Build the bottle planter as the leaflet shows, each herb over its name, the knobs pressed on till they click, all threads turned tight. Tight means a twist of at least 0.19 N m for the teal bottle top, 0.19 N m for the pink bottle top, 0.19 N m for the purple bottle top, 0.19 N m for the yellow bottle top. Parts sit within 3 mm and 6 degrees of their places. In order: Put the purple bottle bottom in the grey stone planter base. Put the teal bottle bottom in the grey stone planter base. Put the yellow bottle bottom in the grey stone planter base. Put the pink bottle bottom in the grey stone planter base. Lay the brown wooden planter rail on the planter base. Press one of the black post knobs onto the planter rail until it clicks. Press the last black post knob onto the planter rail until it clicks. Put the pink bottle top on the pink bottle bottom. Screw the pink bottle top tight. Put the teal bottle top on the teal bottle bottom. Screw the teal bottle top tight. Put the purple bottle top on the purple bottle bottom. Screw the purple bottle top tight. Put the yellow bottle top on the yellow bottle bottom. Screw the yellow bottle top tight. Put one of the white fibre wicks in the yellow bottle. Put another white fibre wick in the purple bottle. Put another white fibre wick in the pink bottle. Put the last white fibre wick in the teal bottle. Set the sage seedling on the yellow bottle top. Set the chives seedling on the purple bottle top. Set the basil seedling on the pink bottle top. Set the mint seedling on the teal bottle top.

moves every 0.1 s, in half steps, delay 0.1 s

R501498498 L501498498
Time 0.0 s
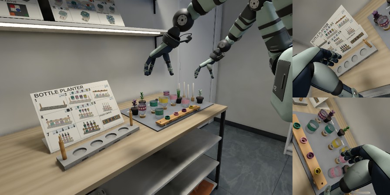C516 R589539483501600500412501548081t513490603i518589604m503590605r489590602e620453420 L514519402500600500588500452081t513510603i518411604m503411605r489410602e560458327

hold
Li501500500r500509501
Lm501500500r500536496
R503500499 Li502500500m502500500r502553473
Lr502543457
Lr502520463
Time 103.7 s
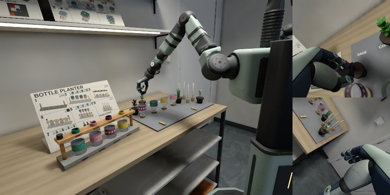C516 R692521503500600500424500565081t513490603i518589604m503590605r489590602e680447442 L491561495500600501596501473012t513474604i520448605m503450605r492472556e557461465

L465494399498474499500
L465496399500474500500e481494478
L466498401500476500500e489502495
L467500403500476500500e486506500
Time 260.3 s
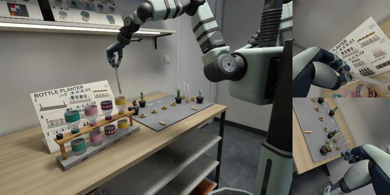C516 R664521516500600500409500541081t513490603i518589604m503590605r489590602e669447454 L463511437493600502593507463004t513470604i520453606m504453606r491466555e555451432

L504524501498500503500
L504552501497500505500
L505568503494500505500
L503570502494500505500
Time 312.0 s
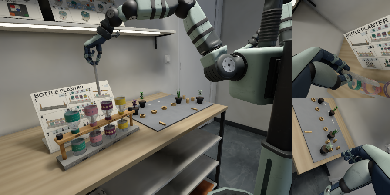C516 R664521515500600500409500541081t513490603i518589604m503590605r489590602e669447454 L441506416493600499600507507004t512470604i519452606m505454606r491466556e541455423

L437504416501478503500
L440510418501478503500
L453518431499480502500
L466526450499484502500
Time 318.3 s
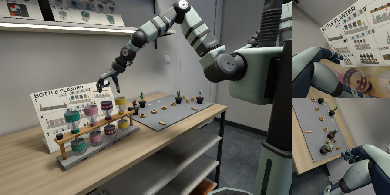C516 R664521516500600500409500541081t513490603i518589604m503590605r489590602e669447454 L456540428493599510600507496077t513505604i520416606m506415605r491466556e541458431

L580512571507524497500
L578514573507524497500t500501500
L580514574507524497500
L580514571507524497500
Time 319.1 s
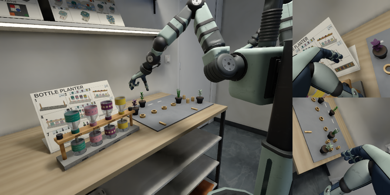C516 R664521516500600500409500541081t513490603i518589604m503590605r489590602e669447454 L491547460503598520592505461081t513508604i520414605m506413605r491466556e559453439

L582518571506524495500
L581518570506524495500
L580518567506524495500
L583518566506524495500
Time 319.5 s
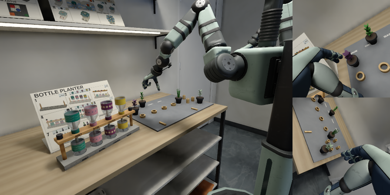C516 R664521516500600500409500542081t513490603i518589604m503590605r489590602e669447454 L509551476510597522584504445081t513508604i520414605m506413605r491466556e566454444

L583518566505524493500
L584518569503524495500
L582516568503522495500
L585516568506524495500e530514520
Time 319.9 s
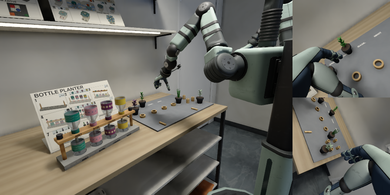C516 R664521516500600500409500542081t513490603i518589604m503590605r489590602e669447454 L527555491518596523573502431081t513508604i520414605m506413605r491466556e574456450

L584518565505524493500e508506506
L584518565505524493500e498502503
R499498497 L582516564505524493500e494504505
L585518563505524493500e488506511
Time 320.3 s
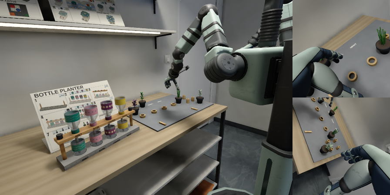C516 R664521516500600500409500541081t513490603i518589604m503590605r489590602e669447453 L546559505527594521559501420081t513508604i520414605m506413605r491466556e578458452

L585516563502522494500e489512517
L587516564502522494500e490516522
L587516564502524494500e490522525
L586516561503524492500
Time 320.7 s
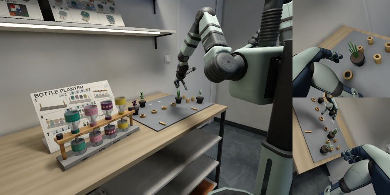C516 R664521516500600500409500541081t513490603i518589604m503590605r489590602e669447454 L565563520534592517545500410081t513508604i520414605m506413605r491466556e576460455

L588516560503524492500e499532533
L589516561502524494500e492534536
L586516559502522494500
L575518549502520494500
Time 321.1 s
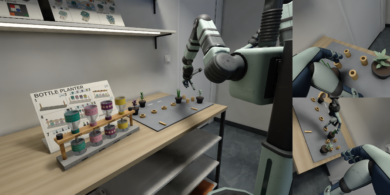C516 R664521516500600500409500541081t513490603i518589604m503590605r489590602e669447453 L585567533542590511528499404081t513508604i520414605m506413605r491466556e575466462

L563520538502518494500e500540532
L537512520e494526520
hold
L499498497
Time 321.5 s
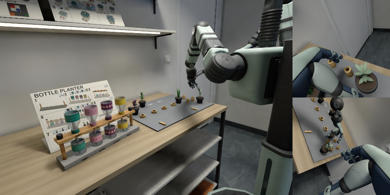C516 R664522516500600500409500541081t513490603i518589604m503590605r489590602e669447453 L596570540546589507518499402081t513508604i520414605m506413605r491466556e576473468

hold
hold
hold
L497500498500502500500
L495500497
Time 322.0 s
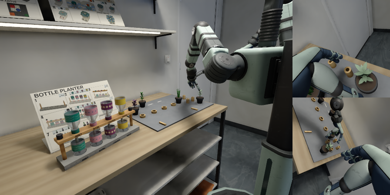C516 R664521516500600500409500542081t513490603i518589604m503590605r489590602e669447453 L596570540546589508518499402081t513508604i520414605m506413605r491466556e576473468

L497500498500500500500
hold
hold
L510522500t500496501i500502500m500501500
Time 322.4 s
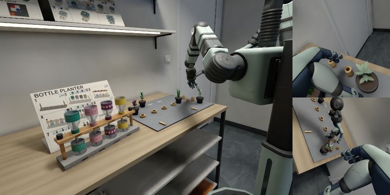C516 R664521516500600500409500541081t513490603i518589604m503590605r489590602e669447453 L595571540546589507518499402081t513508604i520414605m506413605r491466556e575474468

L522546500t500493501i500505500m500505500e497534525
L528558502i500505500e490544529
L527560504t500496500i500505500m500505500e495548528
L523554501t500497500i500505500m500505500e495548525
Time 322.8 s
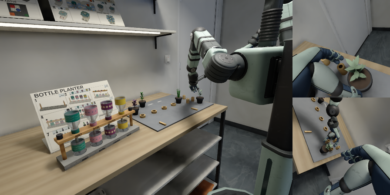C516 R664522516500600500409500542081t513490603i518589604m503590605r489590602e669447454 L601582541546589507518499402070t513501605i520420605m506418605r491466556e575482474

L522546500t500497500i500505500m500505500e488542521
L514532500t500497500i500505500m500505500e493532514
L508520498t500497500i500505500m500505500e500522510
L504508498t500497500i500505500m500505500e501512506
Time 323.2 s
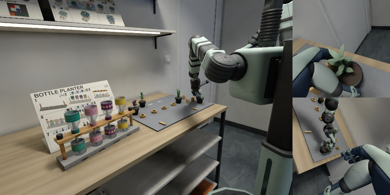C516 R664522516500600500409500542081t513490603i518589604m503590605r489590602e669447453 L604590541546589507518499402061t513498605i520425605m506424605r491466556e573488477

Lt500497500i500505500m500505500
Lt500497500i500505500m500505500
Lt500501500i499500500m500505500
Lt500499500i499500500m500501500
Lt500494500i500502500m500501500r500500499
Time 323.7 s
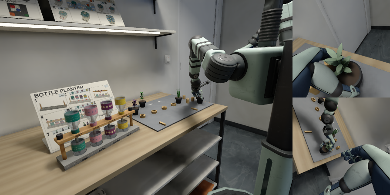C516 R664521516500600500409500541081t513490603i518589604m503590605r489590602e669447454 L604591541546589507518499402056t513498605i520429605m506430605r491466556e574489477

Lt500488500i500505500m500503499r500500497
Lt500488500i500506500m500505499
L499494497
L498468496500496500500t501488500i499507500m500506499r500500498
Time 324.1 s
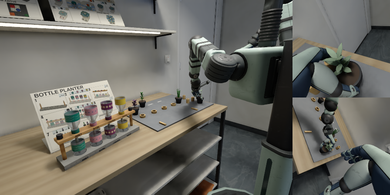C516 R664521516500600500409500541081t513490603i518589604m503590605r489590602e669447454 L604590541546589507518499402053t512495605i520430605m506429605r491466553e574489477

L490440493500492500500r500500498
L472426484500488500500r500500498
L455426474500484500500
L437432464500484500500r500500498
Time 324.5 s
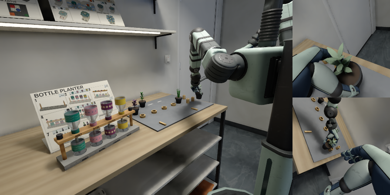C516 R664521516500600500409500541081t513490603i518589604m503590605r489590602e669447453 L600578539545589510524499403053t512495605i520430606m506430605r491466551e573480472

L424442458500482500500
L418450454500482500500
L416454450500482500500i500506499r500499498
L415460447500482500500
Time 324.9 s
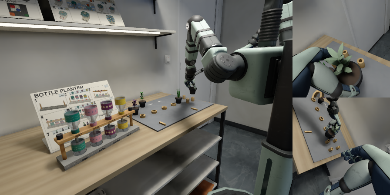C516 R664521516500600500409500541081t513490603i518589604m503590605r489590602e669447454 L584566531543589517537499407053t512495605i520430606m506430605r491466549e566467461

L414462446500482500500
L415466447500482500500
L415466444498482499500r500499499
L417468444498482499500
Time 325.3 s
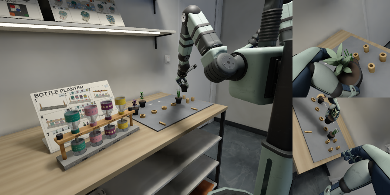C516 R664521516500600500409500541081t513490603i518589604m503590605r489590602e669447454 L565558520540589523550499413053t512496605i520430605m506430605r491465547e557459449

L417468441499480502500
L420470440499482502500
L420470440500482500500
L420470440500482500500
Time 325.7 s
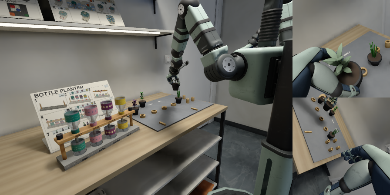C516 R664521516500600500409500541081t513490603i518589604m503590605r489590602e669447454 L545551506536589528563499422053t512496605i520430605m506430605r491464547e548453429

L418472439500482500500e494488438
L419474437500482500500e529482471
L422472437499482502500e553480500
L422470437499480502500t502488500i499506500e548484508
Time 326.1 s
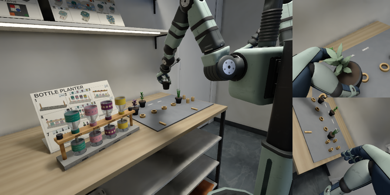C516 R663521515500600500409500541081t513490603i518589604m503590605r489590602e669447454 L528546495533589533572499430053t512496605i520430605m506430605r491464547e549451421

L422472437500480500500e528492505
L420476433500482500500e512496501
L419478430500482500500e504500505
L423478433500482500500e500502517
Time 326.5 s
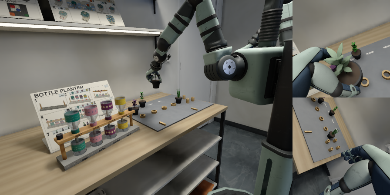C516 R664521516500600500409500541081t513490603i518589604m503590605r489590602e669447454 L509540480527589537582499443053t514495605i520430605m506430605r491464547e556448421

L424478431500482500500e495506525
L424480431500480500500e486512531
L423482428499480502500e476516532
L428484429499482502500e468520529
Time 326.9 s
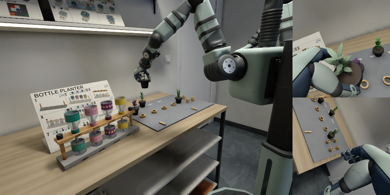C516 R664521516500600500409500542081t513490603i518589604m503590605r489590602e669447454 L494536467522589540589499454053t514495605i520430605m506430605r491464547e555450426

L425486425500482500500e458526527
L425488425500482500500e452526511
L428492424502482501500e448524498
L431500424502480501500e445526489
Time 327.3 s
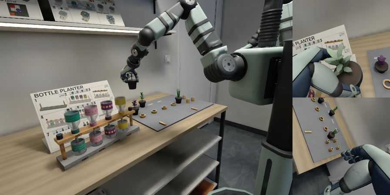C516 R664521516500600500409500541081t513490603i518589604m503590605r489590602e669447454 L477533451516589543594499466053t514495605i520430605m506430605r491464547e546454430

L438510428500482500500e450524478
L453520444500486500500
L472524464500490500500t500488499
L486516481499494502500
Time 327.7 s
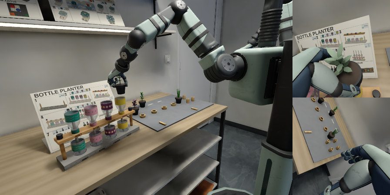C516 R663521515500600500409500541081t513490603i518589604m503590605r489590602e669447454 L463537437511589545598499478053t514495605i520430605m506430605r491464547e534460425

hold
hold
hold
hold
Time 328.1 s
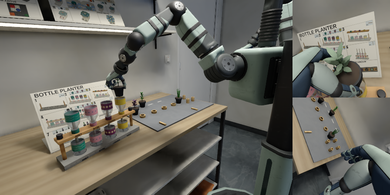C516 R664521516500600500409500541081t513490603i518589604m503590605r489590602e669447454 L463538437510589544598499479053t513495604i520430605m506430605r491464547e534461425

hold
L504498498
L506496499
hold
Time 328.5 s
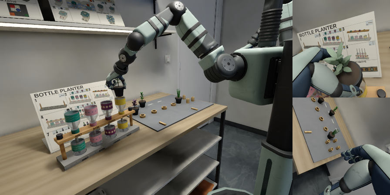C516 R663521516500600500409500541081t513490603i518589604m503590605r489590602e669447454 L463538437511589544598499479053t513495604i520430605m506430605r491464547e534461425

L504496498
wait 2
L503500499
L503506499
L501508498t499488500
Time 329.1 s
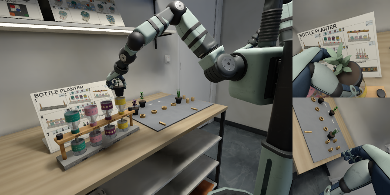C516 R664521516500600500409500541081t513490603i518589604m503590605r489590602e669447454 L463538437510589544598499479053t513495604i520430605m506430605r491464547e534461425

L501508498
L503508499
L504510498
L504510498
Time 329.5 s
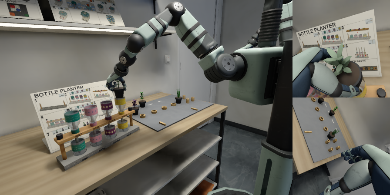C516 R664521516500600500409500541081t513490603i518589604m503590605r489590602e669447454 L463541437510589544598499479053t512495604i520430605m506430605r491464547e533461425

L503510499
L501508498
L501508498
L504508498t502488500
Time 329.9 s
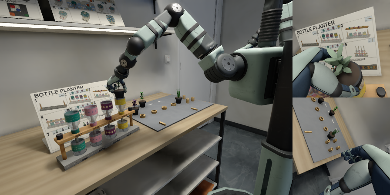C516 R664521516500600500409500541081t513490603i518589604m503590605r489590602e669447454 L463543437511589544598499479053t512495605i520430605m506430605r491464547e531462425

L504508498
L504508498
L501510498
L501510498503498499500
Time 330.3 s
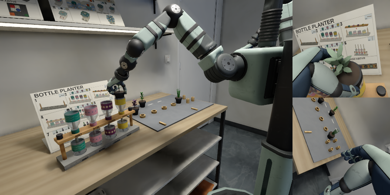C516 R664521516500600500409500541081t513490603i518589604m503590605r489590602e669447454 L463545437510589544598499479053t513495605i520430605m506430605r491464547e530463425

L503508499
L504508498500500500500
L504508498
L503508499
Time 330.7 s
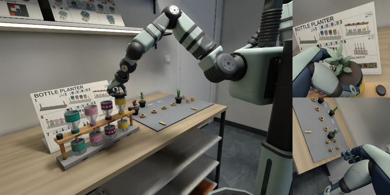C516 R664521516500600500409500541081t513490603i518589604m503590605r489590602e669447454 L463548437510589545598499479053t513495605i520430605m506430605r491464547e529464425

L503504499
hold
L503498499
L501498498
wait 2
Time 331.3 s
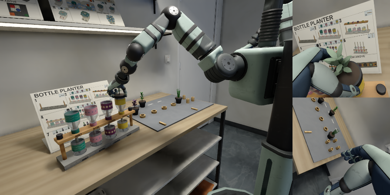C516 R664521516500600500409500542081t513490603i518589604m503590605r489590602e669447454 L463549437510589545598499479053t513496605i520430605m506430605r491464547e528465425

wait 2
L504498498t500493500i500504500m500503500
Lt500499500i500501500m500501500
L503496499t500501500i500499500m500499500
hold
Lt500501500i500499500m500499500
Li500498500m500499500
Lt500504500i500495500m500496500
Lt500507500i500490500m500490500r500501504
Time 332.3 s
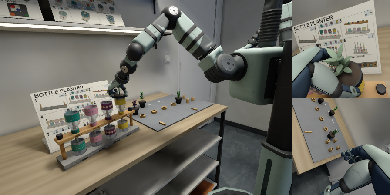C516 R664521516500600500409500541081t513490603i518589604m503590605r489590602e669447454 L463549437511589545598499479057t513498604i520428605m506428605r491464547e529465425

Lr500502505
Lt500502500r500502506
L501482491t500501500i500498500m500497500r500501505
L498452474t500504500i500495500m499495500
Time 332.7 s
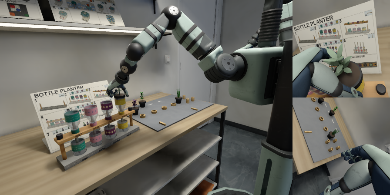C516 R664521516500600500409500541081t513490603i518589604m503590605r489590602e669447454 L463549437511589545598499479073t513504604i520419606m506419605r491466551e529465425

L496428463m499495500r500500502e516486494
L495418461e513486495
L499422470500504500500e516484487
L505428486500506500500
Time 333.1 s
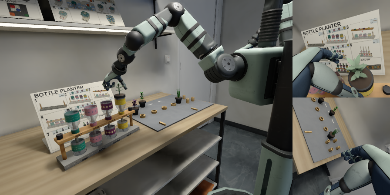C516 R664521515500600500409500541081t513490603i518589604m503590605r489590602e669447454 L462536430510589545598499479081t513508604i520414605m505414605r491467555e532461423

L514442505500508500500
L525452520500508500500
L540464537500510500500
L556476560500514500500
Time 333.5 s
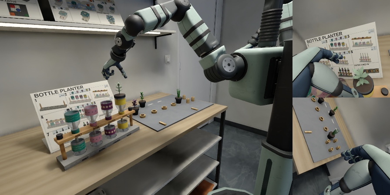C516 R663521515500600500409500541081t513490603i518589604m503590605r489590602e669447454 L465522432513589544596499473081t513508604i520414605m505414605r491466555e539456423

L567488575500516500500
L572500583500516500500
L571512585500516500500
L568520581500516500500
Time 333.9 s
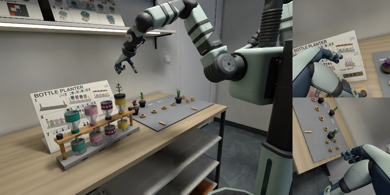C516 R664521516500600500409500542081t513490603i518589604m503590605r489590602e669447454 L479521448518589542593499463081t513508604i520414605m505414605r491467555e550454434

L568524581501516498500
L567528582501516498500
L567532582502516501500
L566534581502516501500
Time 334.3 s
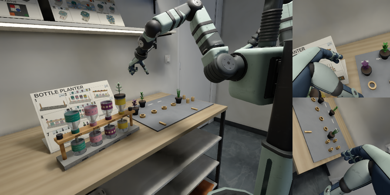C516 R664521516500600500409500542081t513490603i518589604m503590605r489590602e669447454 L492526464523589540588498453081t513508604i520414605m505414605r491467555e557455442

L566536581500516500500
L565536578500516500500
L565538578500516500500
L562540579500516500500
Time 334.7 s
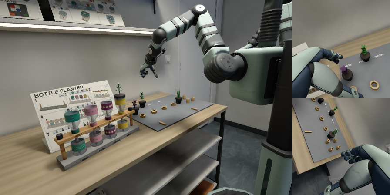C516 R664521516500600500409500542081t513490603i518589604m503590605r489590602e669447454 L507534482527589537582499443081t513508604i520414605m505414605r491466555e566459452

L561542578501516498500
L562542579503516499500
L562544576502516501500e527518521
L562546576500516500500e515504506
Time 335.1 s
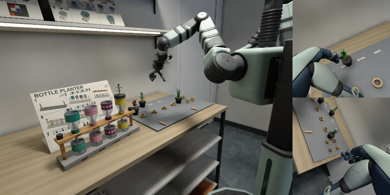C516 R664521516500600500409500542081t513490603i518589604m503590605r489590602e669447454 L520543499532589534574499433081t513508604i520414605m505414605r491466555e574465461

L561544578500516500500e504500501
L561544578502516501500e495504504
L559544577502514501500e485508507
L559546577500514500500e479514513
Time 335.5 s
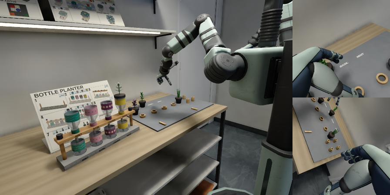C516 R664521516500600500409500542081t513490603i518589604m503590605r489590602e669447453 L534554516535589529566499424081t513508604i520414605m505414605r491466555e576466462

L561548578500516500500e478524521
L560546575502516501500e484534528
L559544574502514501500
L551540564500512500500
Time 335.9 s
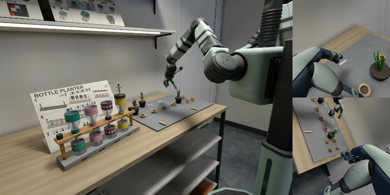C516 R664521516500600500409500542081t513490603i518589604m503590605r489590602e669447454 L547564533539589525556499417081t513508604i520414605m505414605r491466555e572471466

L539530546500510500500e495534525
L518512520
hold
hold
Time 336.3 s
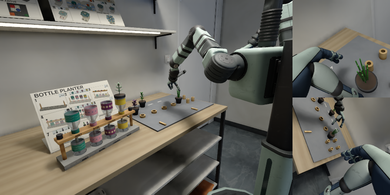C516 R664521516500600500409500541081t513490603i518589604m503590605r489590602e669447453 L555571544540589522550499414081t513508604i520414605m505414605r491466555e572477470

L499498497
L504510501t500495501i500502500m500503500
L513532506t500493501i500504500m500505500
L521550512502502501500
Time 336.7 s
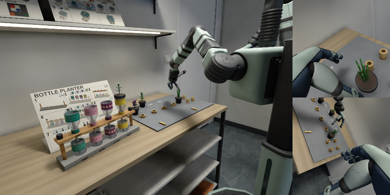C516 R664521516500600500409500541081t513490603i518589604m503590605r489590602e669447453 L556571543540589522551499414080t513507604i520415606m505414605r491466555e572478471

L525560512t500496500i500504500m500505500e487542523
L524558511t500497500i500504500m500505500e485540519
L519550508t500497500i500504500m500505500
L517540507t500497500i500504500m500505500
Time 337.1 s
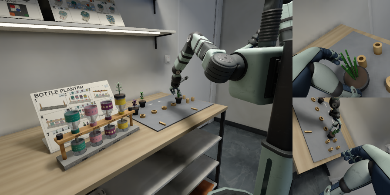C516 R664522516500600500409500541081t513490603i518589604m503590605r489590602e669447453 L560583547540589522550499413067t513500605i520420606m505421605r491466555e570486475

L512528503t500497500i500504500m500505500
L507516500t500497500i500504500m500505500
L503506499t500497500i500504500m501505500
Lt500497500i500504500m501505500
